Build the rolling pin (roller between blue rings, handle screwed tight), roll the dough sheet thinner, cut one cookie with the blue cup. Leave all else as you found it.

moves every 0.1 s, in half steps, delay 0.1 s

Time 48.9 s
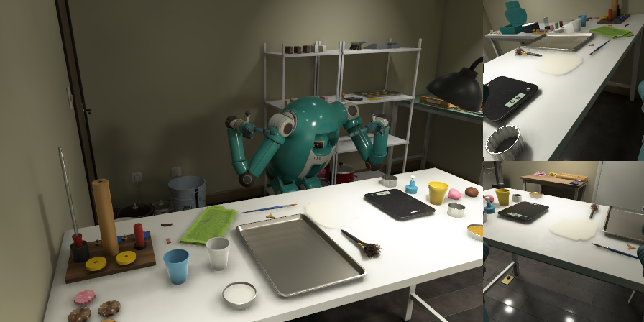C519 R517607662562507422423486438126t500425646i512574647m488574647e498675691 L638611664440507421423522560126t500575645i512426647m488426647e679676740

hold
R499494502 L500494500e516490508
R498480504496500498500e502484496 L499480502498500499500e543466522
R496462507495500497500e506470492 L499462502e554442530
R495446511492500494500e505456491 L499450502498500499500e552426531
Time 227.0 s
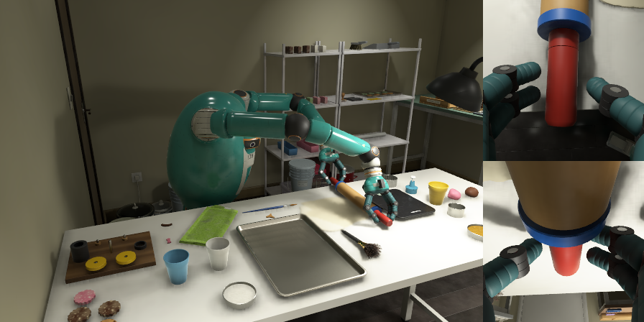C519 R616652535513587451597500526040t500471645i512529646m488529646e541573552 L593652622514582444403500475042t500530645i512471646m488470646e565583723

Rm500501501
hold
hold
hold
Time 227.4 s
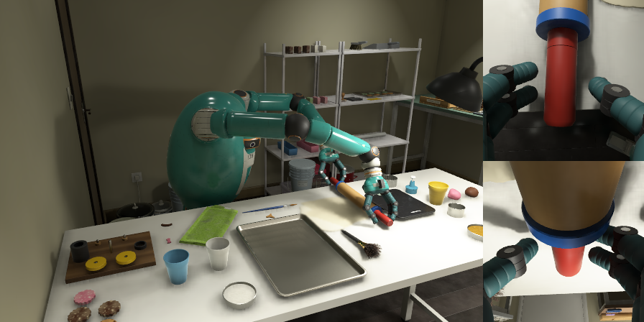C519 R616652535513587451597500526043t500469645i512530646m488530647e541573552 L593652622514582444403500475043t500531646i512470646m488470647e565583723

Lt500501500
R500504500 L497504501
L497506501
hold
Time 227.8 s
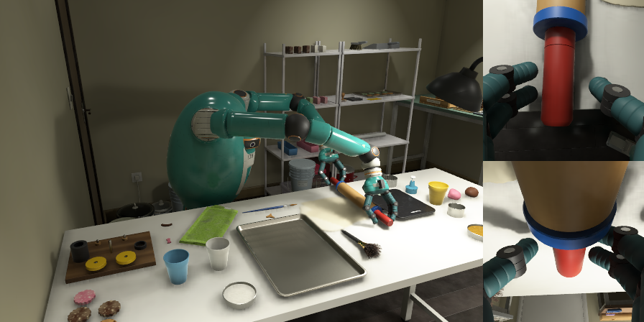C519 R616652535512587451597500526043t500469645i512530646m488530647e541573553 L593652622514582444403500475044t500531646i512470646m488470647e565583723

hold
hold
R500482500e500482500 L500480500
R500460500e499466497 L500458500
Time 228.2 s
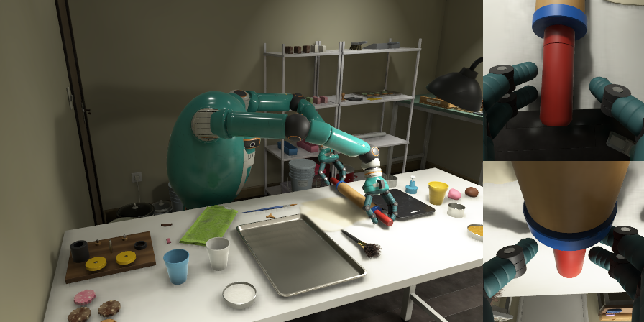C519 R616650535513586451597500526043t500469645i512530646m488530647e541572553 L593649622514582444403500475044t500531646i512470646m488470647e565582723

R500442500 L502442501e500460504
R498436499 L500436500
R500432500 L498432499
R500436500 L500436500
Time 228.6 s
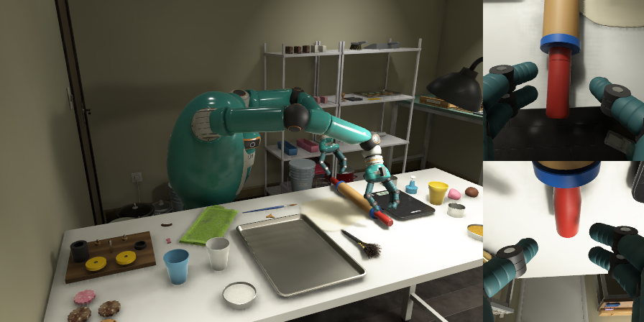C519 R616637535513587452597500526043t500469645i512530646m488530647e539563551 L593637622514582444403500475044t500531646i512470646m488470647e564574725

R500446500 L500444500
R500458500 L500458500
R500478500 L500478500
hold
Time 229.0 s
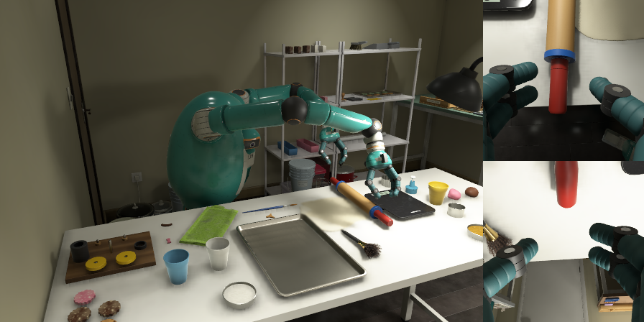C519 R616628536513587452597500526043t500469645i512530646m488530647e538558550 L593628622514582444403500475044t500531646i512470646m488470647e564569726

hold
hold
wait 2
R500498500 L500500500
hold
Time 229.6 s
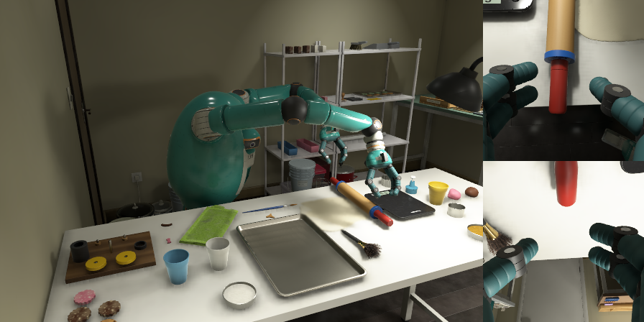C519 R616628536512587452597500526043t500469645i512530646m488530647e538558550 L593628622514582444403500475044t500531646i512470646m488470647e564569726

L501498498
R500500500
L500500500
hold
B499502499
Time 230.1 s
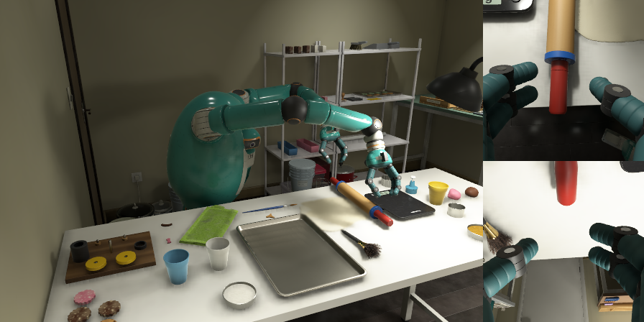C519 R616627536512587452597500526043t500469645i512530646m488530647e538558550 L593627622514582444403500475044t500531646i512470646m488470647e564569725

B497507492
B495515483
B492522475
B490527470
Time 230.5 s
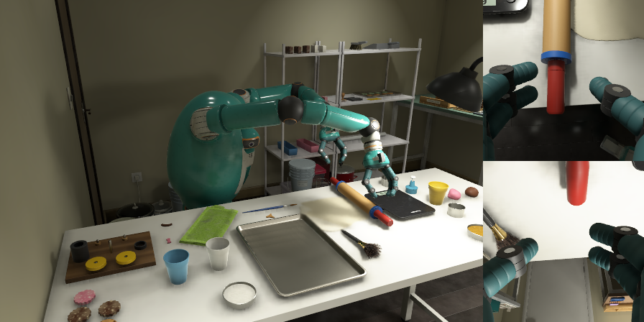C519 R610627535510587451598500521043t500469645i512530646m488530647e533558553 L591627622511582444402500479044t500531646i512470646m488470647e567569727

B489531466
B489532464
B489531464
B490529467
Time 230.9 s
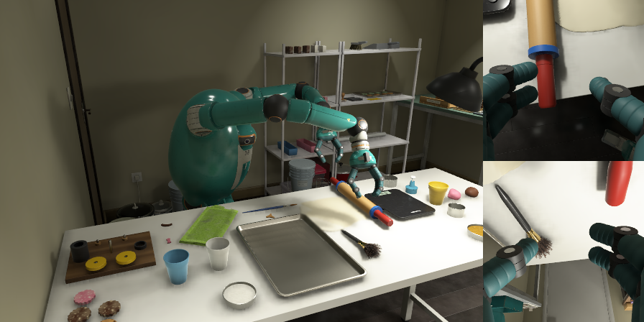C519 R595627535504587450600500509043t500469645i512530646m488530647e522558561 L586627624505582443400500491044t500531646i512470646m488470647e574569730

B492524472
B494518479
B496511488
hold
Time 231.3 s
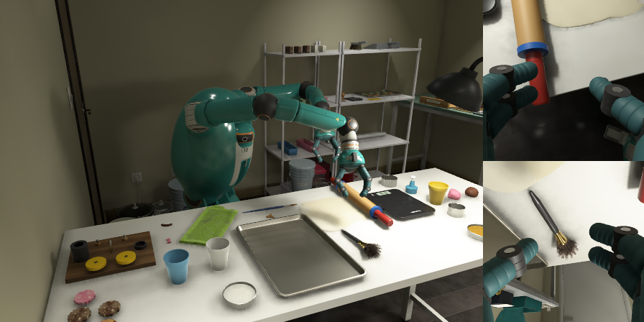C519 R588627536502587450600500504043t500469645i512530646m488530647e515558566 L585627625502582443400500497044t500531646i512470646m488470647e579569732

hold
hold
hold
hold
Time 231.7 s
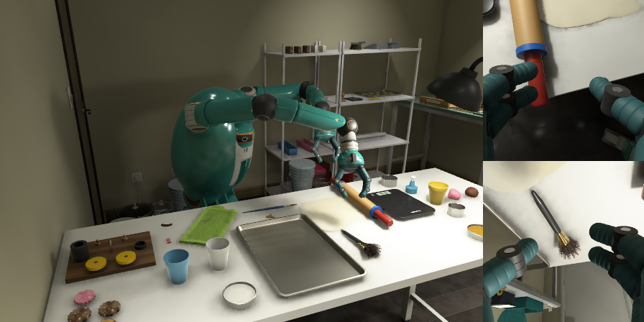C519 R588627535502587450600500504043t500469645i512530646m488530647e515558566 L585627625502582443400500497044t500531646i512470646m488470647e579569732

R477496493502494505500t500498500i500502500m500502499
R450494479502488510500t500490500i500510500m500510499
R429490468503484515500t500482500i500518500m500518500
R413490467505480521500t500480500i500520500m500520500
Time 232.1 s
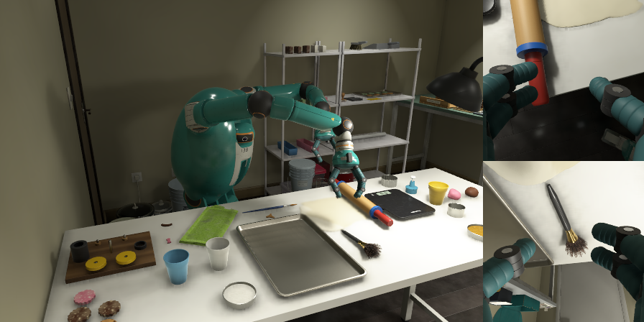C519 R578626532499587451599507512059t500461646i512537647m488537647e508553559 L585627625502582443400500497044t500531646i512470646m488470647e579569732

R405486463504478522500
R401486461504478522500e425464453
R401488461506476523500e424468459
R403488462506476523500e425476462
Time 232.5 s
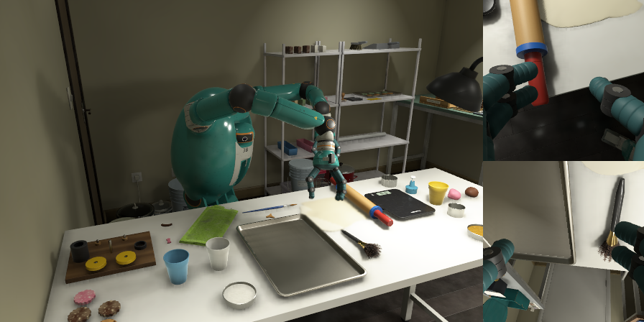C519 R557623524494588454593522530086t500447645i512551646m488551647e491545548 L585627625502582443400500497044t500531646i512470646m488470647e579569732

R401490461505476525500e423482465
R401490461505476525500
R405484461505474525500
R405492463504474527500
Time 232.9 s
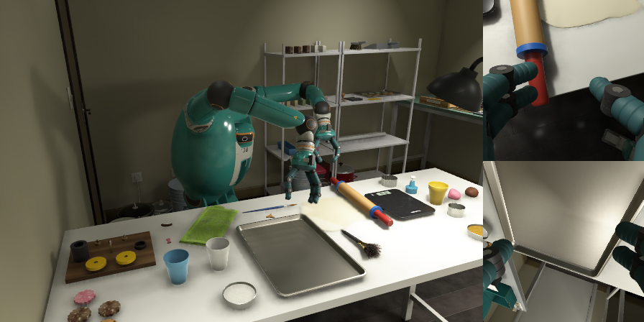C519 R535621515486588455579537548087t500447645i512551646m488551646e474542541 L585627625502582443400500497044t500531646i512470646m488470647e579569732

R408492464505474525500
R412492466507474526500
R414494465504474527500e432516483
R416494466505474525500e435514487
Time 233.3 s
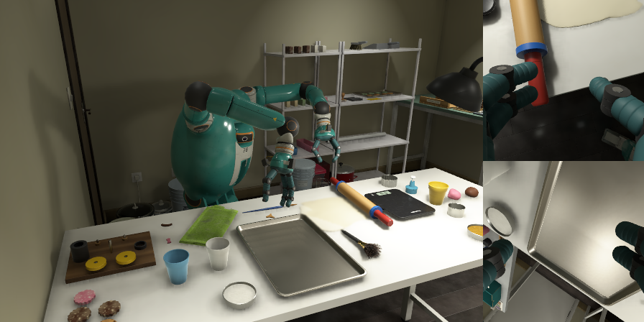C519 R515619508479587455559548565087t500447645i512551646m488551646e458544537 L585627625501582443400500497044t500531646i512470646m488470647e579569732

R420494468505474525500
R426494469505474525500
R428498470504474527500
R430498471504474527500e445520497
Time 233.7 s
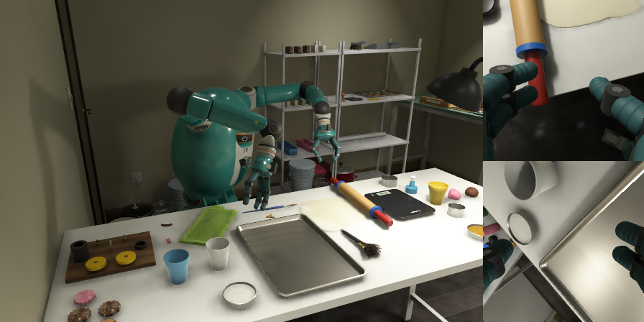C519 R496618500471583453532555577087t500447645i512551646m488551646e444546536 L585627625502582443400500497044t500531646i512470646m488470647e579569732

R435500474505474525500
R437500475505474525500
R440500476505474525500
R442502477505474525500
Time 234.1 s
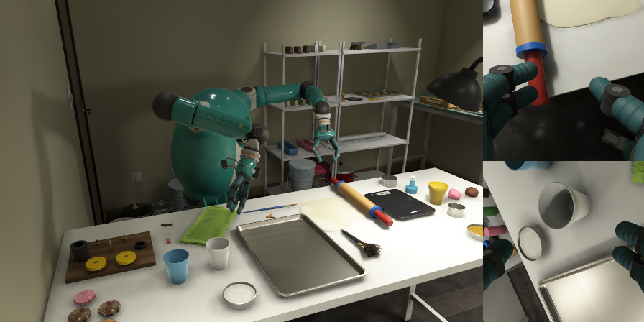C519 R482618494465579450505555583087t500447645i512552646m488551646e433550536 L585627625502582443400500497044t500531646i512470646m488470647e579569732

R446504479505474525500
R448504478505472525500
R454504481505472525500
R457506483505474525500
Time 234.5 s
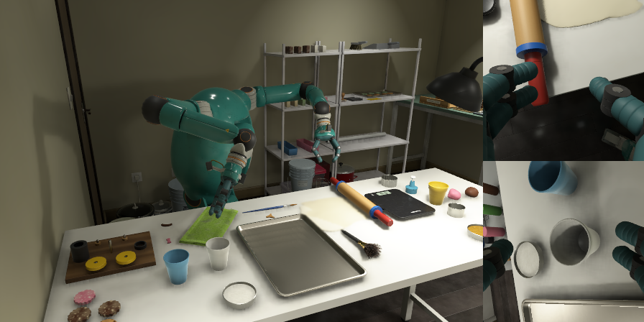C519 R472619490462575446480551584087t500447645i512552646m488551646e425553538 L585627625502582443400500497044t500531646i512470646m488470647e579569732

R460506482505474525500
R462508483505474525500
R465508485505474525500
R469510486505474525500
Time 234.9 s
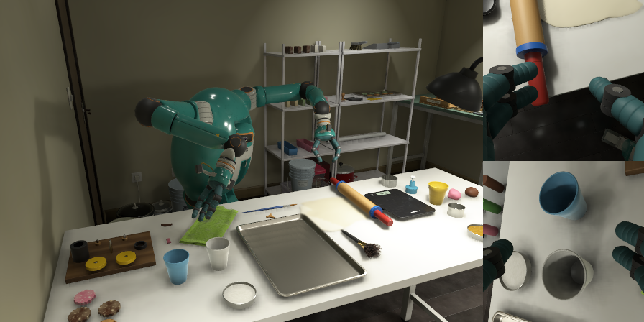C519 R463621486460570441455541579087t500447645i512552646m488551646e419555539 L585627625502582443400500497044t500531646i512470646m488470647e579569732

R472510488505472525500
R474510489505472525500
R477512488505474525500
R480514490505474525500
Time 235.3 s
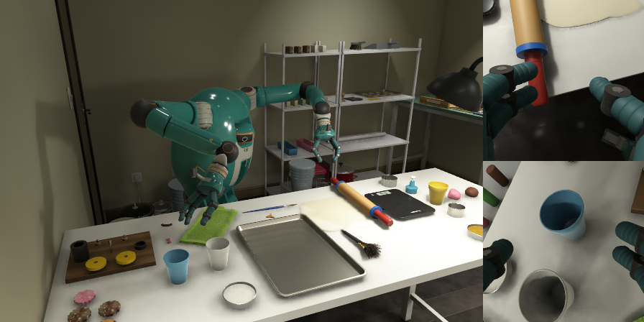C519 R457623484460564435432527569087t500447645i512552646m488551646e416556541 L585627625502582443400500497044t500531646i512470646m488470647e579569732

R484514492505474525500
R486514493505474525500
R490514493506474523500
R489514495505476521500
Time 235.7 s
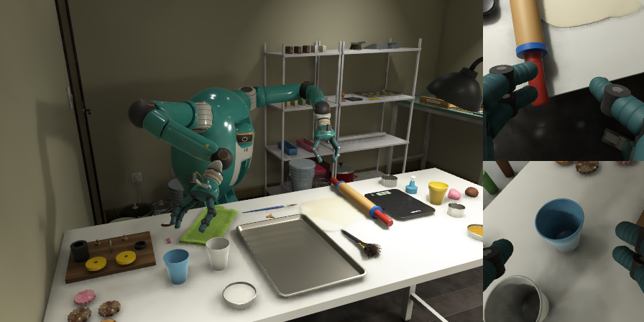C519 R454626482462560429416510554087t500447645i512552646m488551646e414556541 L585627625502582443400500497044t500531646i512470646m488470647e579569732

R491512495504480518500
R495508497503486513500
R498504499501494507500
hold
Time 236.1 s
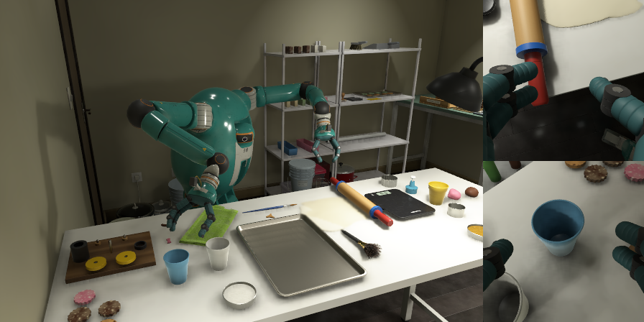C519 R453628481463557427410500545087t500447645i512552646m488551646e413556542 L585627625502582443400500497044t500531646i512470646m488470647e579569732

R500500500500500500500
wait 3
R501500498
R500498496
hold
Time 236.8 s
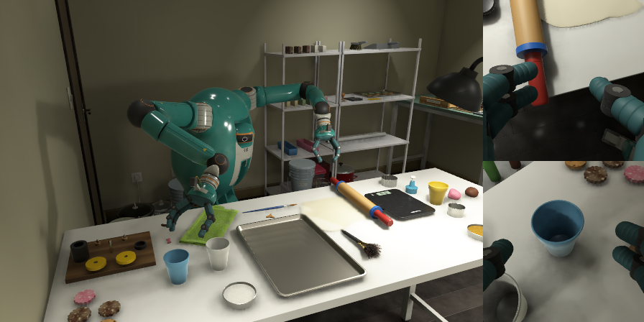C519 R453627480463557427410500544087t500447645i512552646m488551646e413556542 L585627625502582443400500497044t500531646i512470646m488470647e579569732

hold
hold
R495516488t500502500i500498500m500499500
R490532475
R488540467
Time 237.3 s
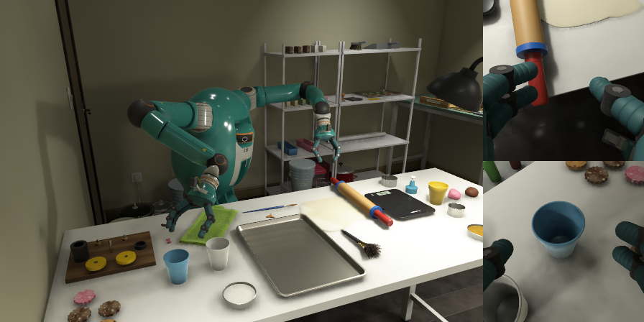C519 R452630479463557427411500545086t500448645i512551646m488551646e415556541 L585627625502582443400500497044t500531646i512470646m488470647e579569732

R488542467m500499500
R488542467
R489540468
R490538470501498498500
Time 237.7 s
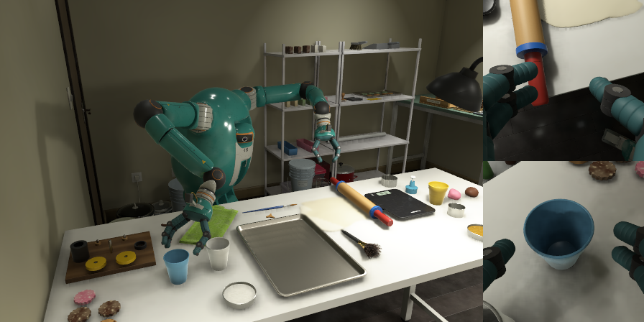C519 R449640470463557427411500545084t500449645i512550646m488550646e422556538 L585627625502582443400500497044t500531646i512470646m488470647e579569732

R490534475
R495520484
hold
hold
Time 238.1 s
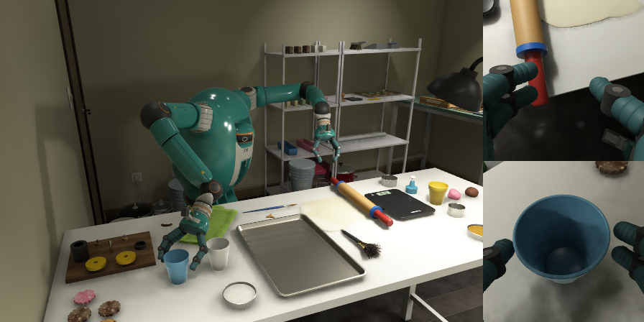C519 R448645466464558427410500544084t500449645i512550646m488550646e426557536 L585627625502582443400500497044t500531646i512470646m488470647e579569732

Rt500504500i500495500m500495500
Rt500511500i500488500m500488500
Rt500511500i500488500m500488500
Rt500509500i500488500m500488500
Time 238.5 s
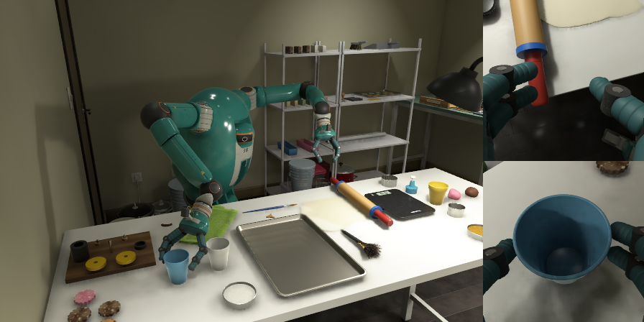C519 R448645467464558427410500544067t500457645i512541646m488542646e425557536 L585627625502582443400500497044t500531646i512470646m488470647e579569732

Rt500505500i500495500m500495500
Rt500504500i500495500m500495500
Rt500500499i500499500m500499500
Rt500503500i500496500m500497500
Rt500507499i500493499m500495499
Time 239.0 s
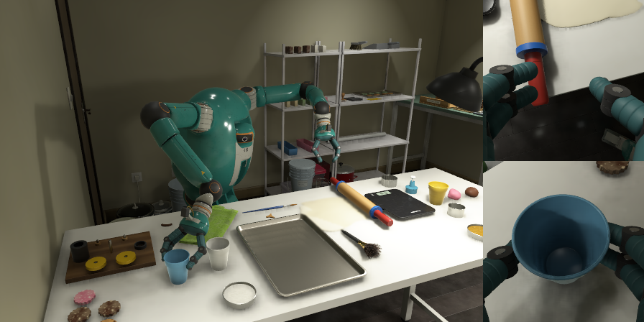C519 R448645467464558427410500544059t500460645i512537647m488535646e425557536 L585627625502582443400500497044t500531646i512470646m488470647e579569732

Rt500510499i500492499m500493499
hold
Rt500511499i500490499m500493500
hold
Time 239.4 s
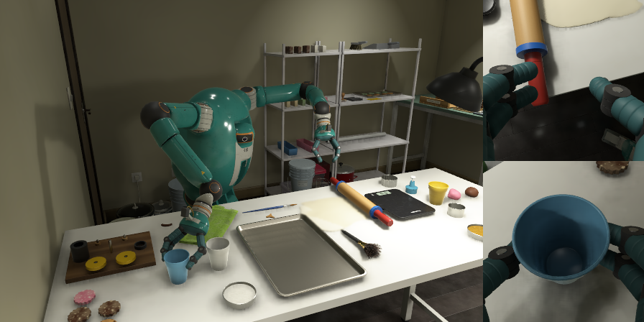C519 R448645467464558427410500544055t500462645i512536646m488533646e425557536 L585627625502582443400500497044t500531646i512470646m488470647e579569732

Rm500493499
hold
R500496500 L500498500t500504500i500495500m500496500
R500476500 L500492500497496505500t500512500i500487500m500488500
R500454500 L500484500496490512500t500514500i500485500m500486500
